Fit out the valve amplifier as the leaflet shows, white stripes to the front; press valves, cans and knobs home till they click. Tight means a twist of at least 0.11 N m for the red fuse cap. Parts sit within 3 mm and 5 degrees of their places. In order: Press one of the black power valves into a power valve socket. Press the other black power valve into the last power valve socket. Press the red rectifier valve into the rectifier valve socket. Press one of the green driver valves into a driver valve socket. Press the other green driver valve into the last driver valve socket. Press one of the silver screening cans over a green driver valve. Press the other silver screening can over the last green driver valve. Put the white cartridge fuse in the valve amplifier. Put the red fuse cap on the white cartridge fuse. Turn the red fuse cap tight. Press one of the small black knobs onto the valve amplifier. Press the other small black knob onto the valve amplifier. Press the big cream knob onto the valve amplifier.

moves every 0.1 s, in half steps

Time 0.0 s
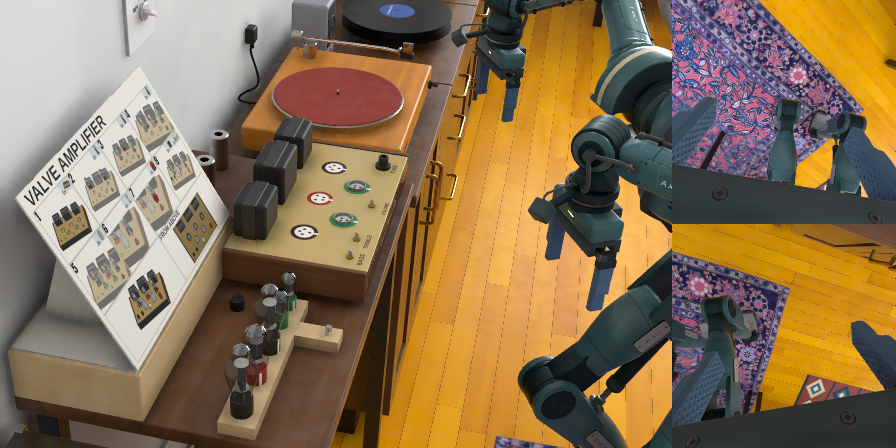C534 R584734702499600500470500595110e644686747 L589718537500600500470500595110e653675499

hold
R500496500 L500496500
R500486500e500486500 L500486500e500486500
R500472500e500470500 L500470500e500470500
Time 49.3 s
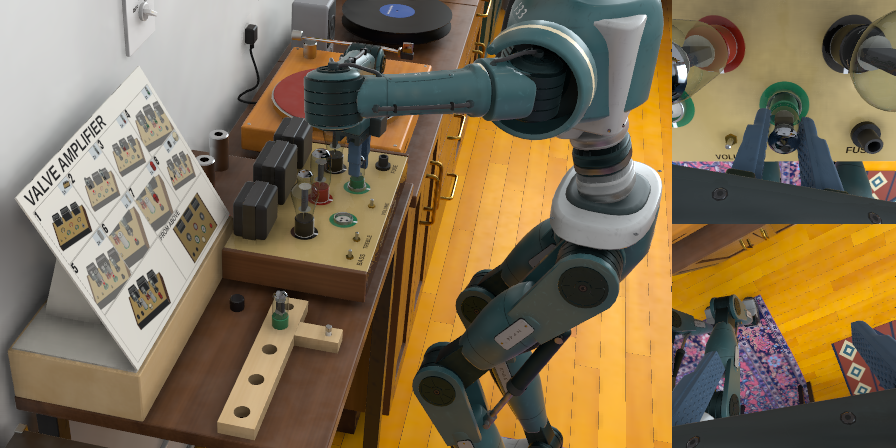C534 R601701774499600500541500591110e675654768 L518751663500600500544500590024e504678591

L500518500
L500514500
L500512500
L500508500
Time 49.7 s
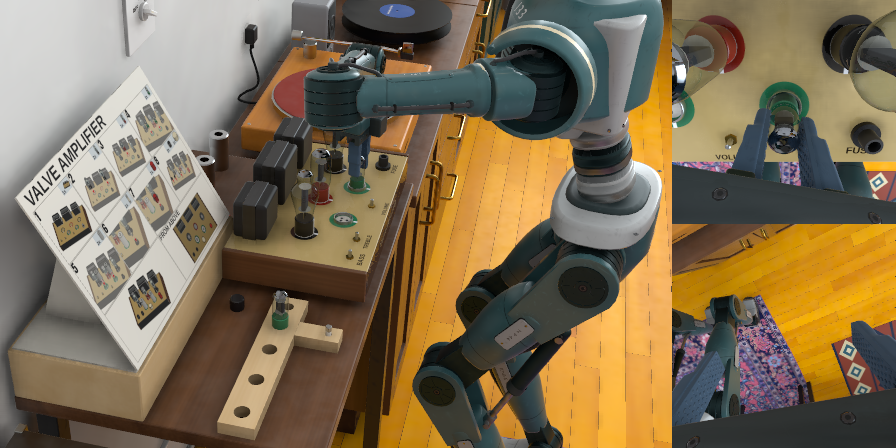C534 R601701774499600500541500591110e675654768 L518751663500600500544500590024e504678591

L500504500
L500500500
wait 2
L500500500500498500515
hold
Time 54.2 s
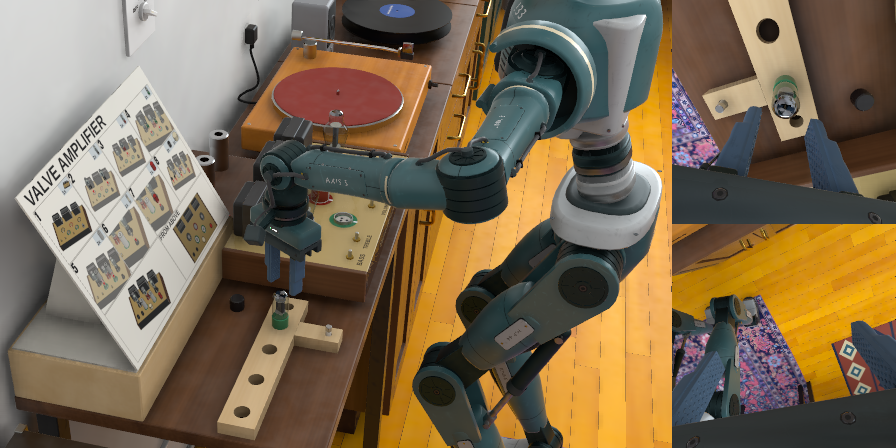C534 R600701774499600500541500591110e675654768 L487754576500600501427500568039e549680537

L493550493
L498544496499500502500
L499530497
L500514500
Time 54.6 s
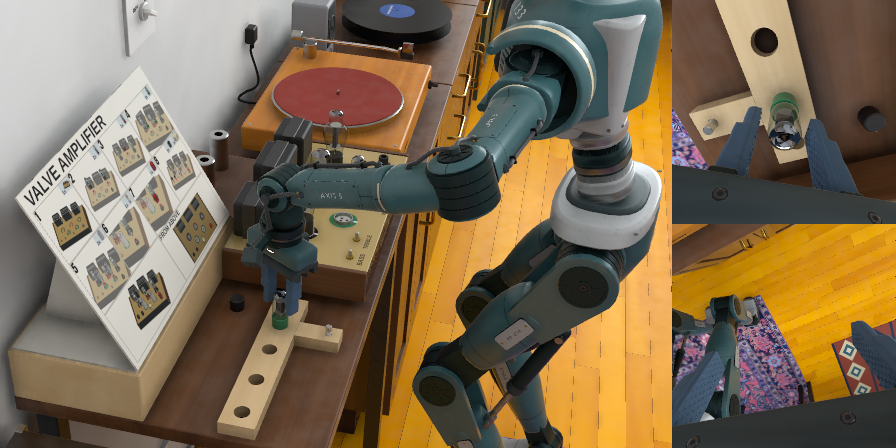C534 R600701774499600500541500591110e675654768 L486762574500600500426500568039e547680538

hold
hold
L500500500500500500461
hold
hold
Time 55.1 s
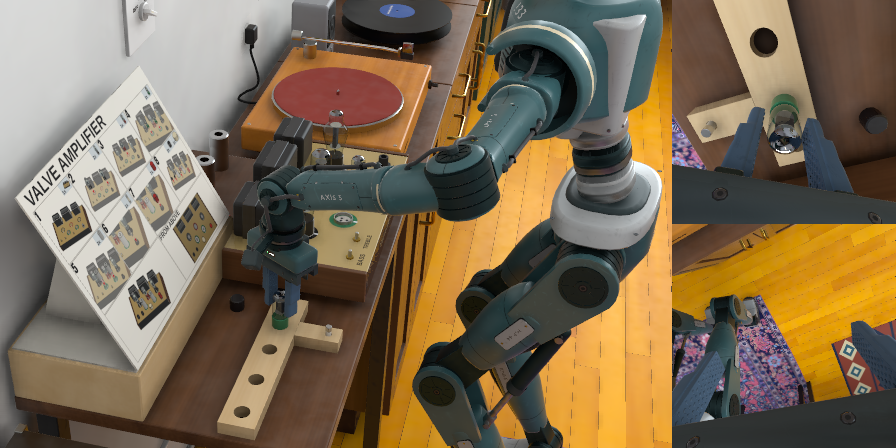C534 R600701774499600500541500591110e675654768 L486763575500600500426500568029e547680538

hold
hold
hold
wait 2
L500482500
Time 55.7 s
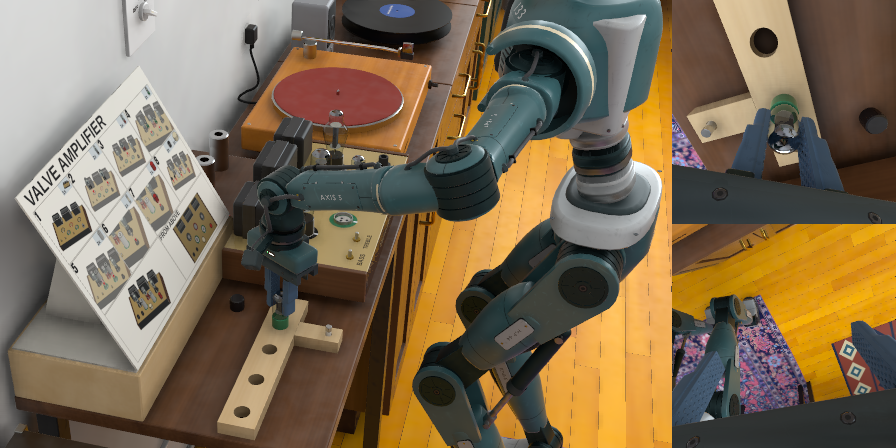C534 R600701774499600500541500591110e675654768 L486763575500600500426500568024e547680538

L501464503500502500500
L513450516500510500500
L528446530500518500500
L541446544500528500500
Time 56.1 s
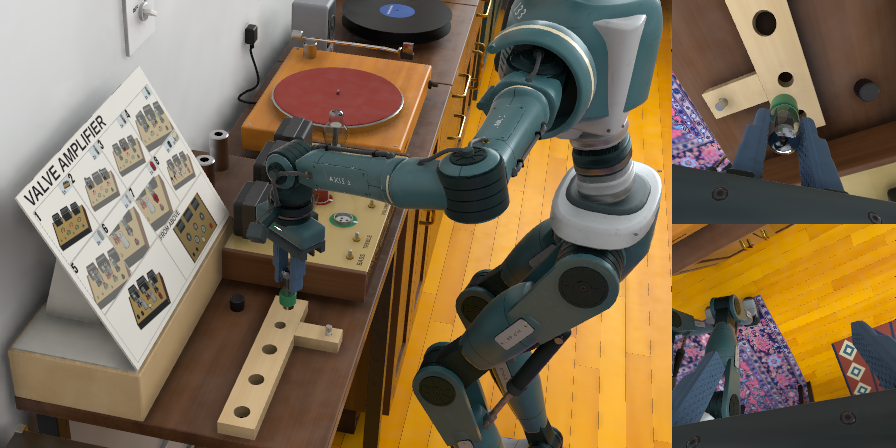C534 R600701774499600500541500591110e675654768 L490752579499600500433499574024e550680536

L547450552499532497500
L550458559499534497500
L548464562501536498500
L543470566501536498500
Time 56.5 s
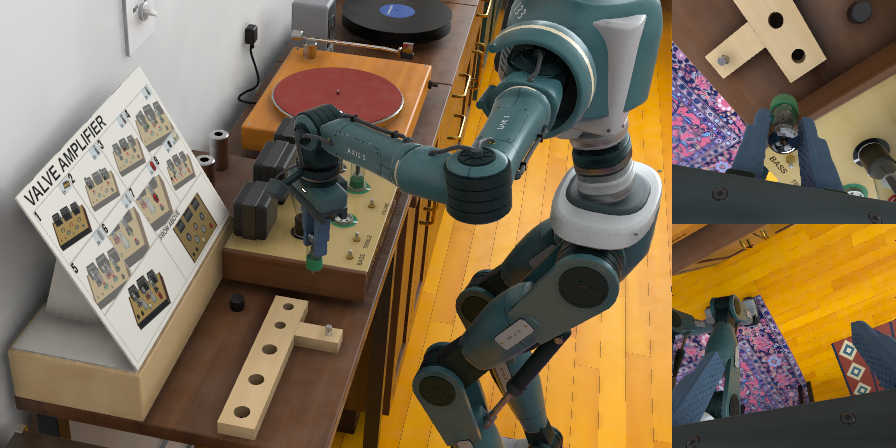C534 R600701774499600500541500591110e675654768 L500744591500600500454500589024e551680536

L538474570501534498500
L534478572500534500500
L531482573500536500500
L527486575500536500500
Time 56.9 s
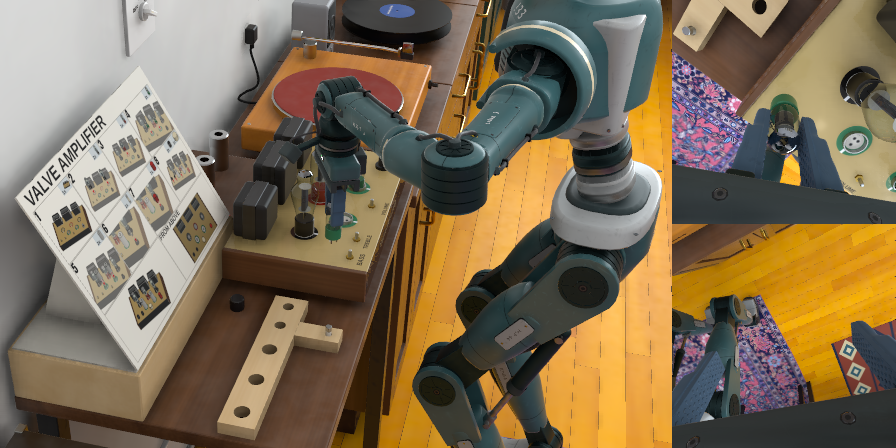C534 R601701774499600500541500591110e675654768 L507739606500600500478500598024e544679539

Re500500500 L522490576501534498500e438484536
L518496579501534498500
L512500577500534500500
L508510579500536500500
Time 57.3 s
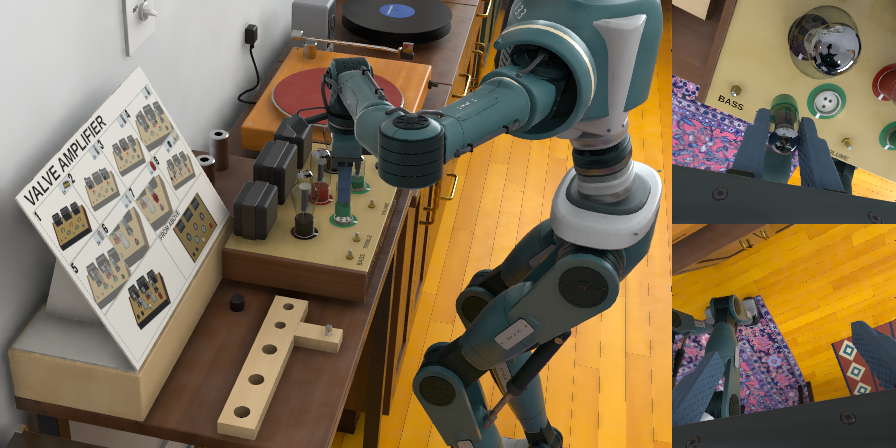C534 R600701774499600500541500591110e675654768 L511738621500600499500501600024e530676549

L503516576503534499500
L502524563503528499500
L502530544500520500500
L502528523500512500500
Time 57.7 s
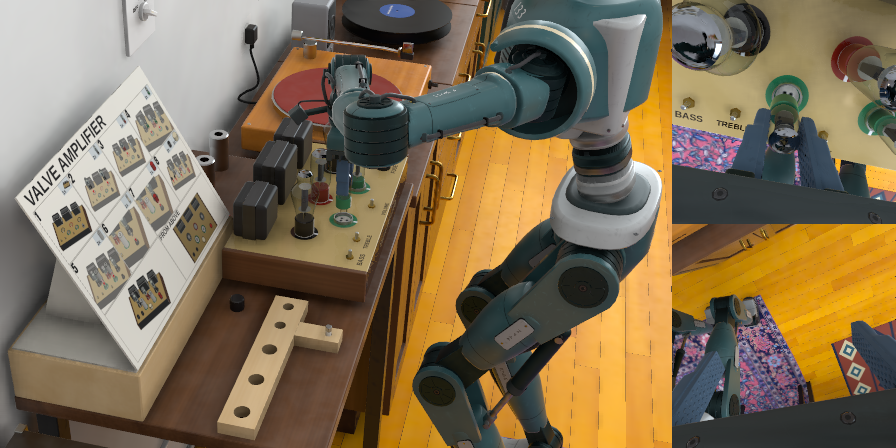C534 R600701774499600500541500591110e675654768 L511744635500600499522501598024e519675560

L500522507
hold
L500504500
hold
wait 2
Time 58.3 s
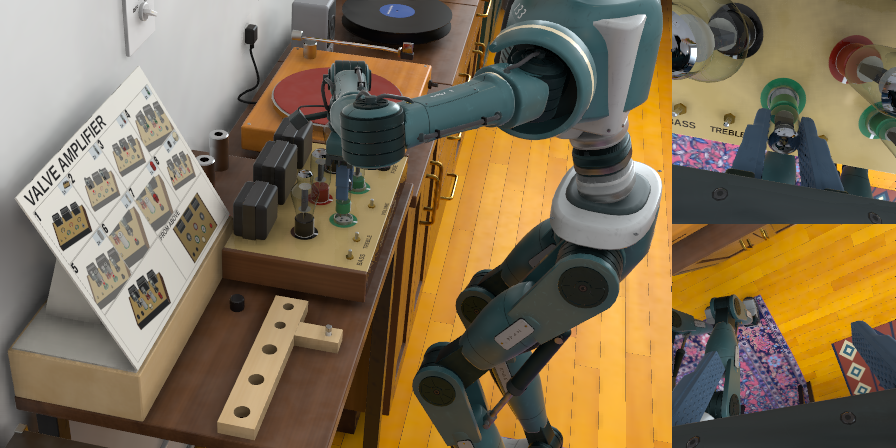C534 R600701774499600500541500591110e675654768 L511746635500600500523500597024e518676562

L501504498500498500500
L503506499
L503510499
L501510498
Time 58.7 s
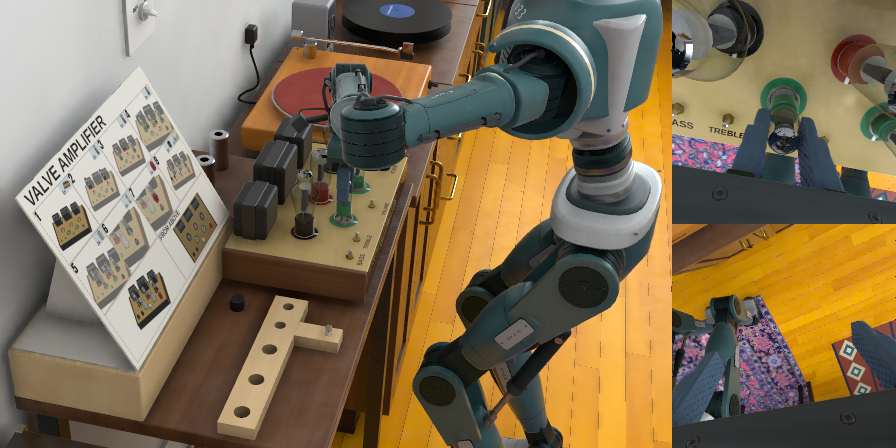C534 R600701774499600500541500591110e675654768 L512748635500600500522500598024e518677562

L500510500
L500510500
L500510500
L500512500
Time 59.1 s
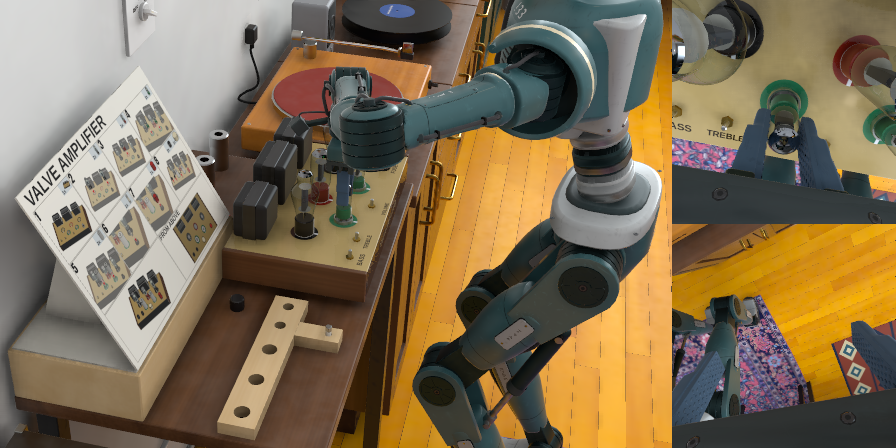C534 R601701774499600500541500591110e675654768 L512749635500600500522500598024e518677562

L500514500
L500516500
L500516500
L500520500
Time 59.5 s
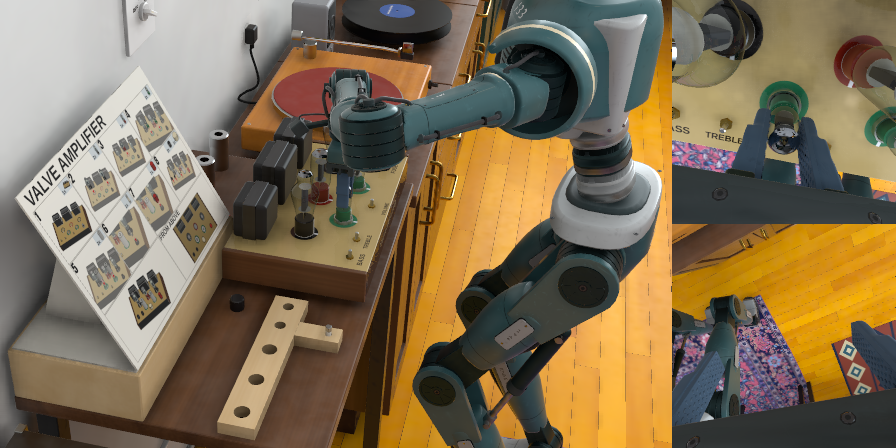C534 R601701774499600500541500591110e675654768 L512750635500600499522500598024e517678562

L500522500e496502502
L500520500e496502502
L500514500e499500502
L500512500
